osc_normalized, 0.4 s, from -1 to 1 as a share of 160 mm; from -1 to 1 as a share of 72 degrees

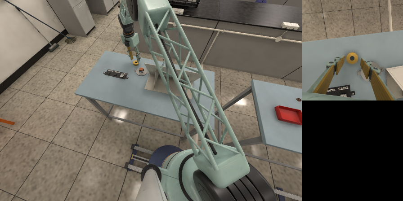R 837 615 892, 3 -6 -100, -27 -96 5, 69. Base. Camera 43 228 1629, 46 13 -88, 27 -96 0

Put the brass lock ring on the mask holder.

[0.014, 0.005, -0.043, 0.010, 0.015, -0.001, 0.21, 0.000, 0.000, 0.000]
